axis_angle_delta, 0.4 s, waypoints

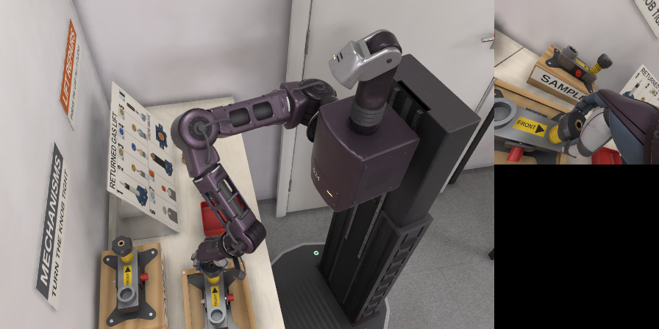R 421 -5 129, -1 0 -100, 82 -57 0, 44, tips 10 8 105, 19 64 105, 4 65 105, -9 35 48, -18 35 43. Base. Camera 541 495 1190, -25 -57 -78, -91 41 -1

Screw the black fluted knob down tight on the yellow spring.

position: 0.0 0.0 0.0; rotation: -0.01 0.00 -1.00 43.6; gripper: 2.9; thumb: 0.7 2.5 -0.5; index: -0.1 -1.2 -0.2; middle: 0.1 -1.2 -0.3; ring: 0.0 0.1 -0.1; little: 0.0 0.0 0.0
base: 0.0 0.0 0.0
